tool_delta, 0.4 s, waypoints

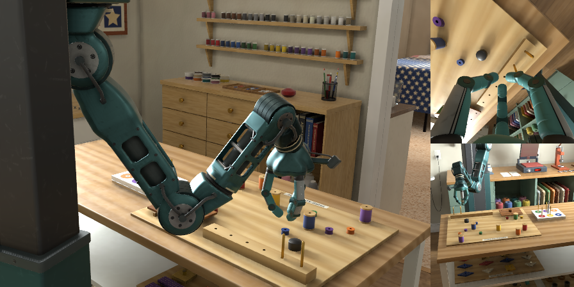R 166 435 1003, 0 100 1, -64 1 -77, 16, tips 0 -17 152, 14 8 152, -14 8 152. Base. Camera 1404, 1 27 96, 100 -2 0

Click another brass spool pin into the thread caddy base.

R562534508499501526500t500500500i500500500m501500500 B500500500
